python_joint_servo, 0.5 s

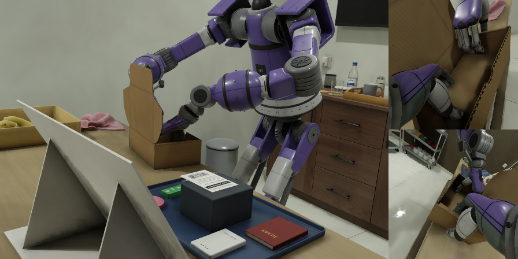R joints 73 35 -66 89 82 -59 -42, 482 -48 43, 0 0 -100, 12 99 0, 24, tips 15 28 123, 20 68 124, 4 67 124, -12 67 121. L joints 78 44 -82 95 52 -40 19, 521 107 17, 1 0 -100, -77 64 -1, 65, tips 13 -6 124, 21 -86 125, 4 -86 125, -12 -87 122. Torso joints 459. Base. Camera 1157 1148 417, -56 -79 -25, -82 57 4
right.servo_j([1.277, 0.609, -1.160, 1.549, 1.440, -1.021, -0.741])
right.gripper.move(0.024)
right.move_thumb(0.015, 0.028, 0.123)
right.move_index(0.020, 0.068, 0.124)
right.move_middle(0.004, 0.067, 0.124)
right.move_ring(-0.012, 0.067, 0.121)
left.servo_j([1.369, 0.769, -1.433, 1.656, 0.907, -0.703, 0.336])
left.gripper.move(0.065)
left.move_thumb(0.013, -0.006, 0.124)
left.move_index(0.021, -0.086, 0.125)
left.move_middle(0.004, -0.086, 0.125)
left.move_ring(-0.012, -0.087, 0.122)
torso.move(0.459)
base.move(0.000, 0.000, 0.000)

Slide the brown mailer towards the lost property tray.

right.servo_j([1.294, 0.616, -1.152, 1.570, 1.444, -1.043, -0.720])
right.gripper.move(0.027)
right.move_thumb(0.015, 0.026, 0.125)
right.move_index(0.021, 0.067, 0.125)
right.move_middle(0.004, 0.069, 0.125)
right.move_ring(-0.012, 0.069, 0.122)
left.servo_j([1.352, 0.768, -1.437, 1.645, 0.894, -0.683, 0.338])
left.move_thumb(0.015, -0.007, 0.125)
left.move_middle(0.004, -0.087, 0.125)
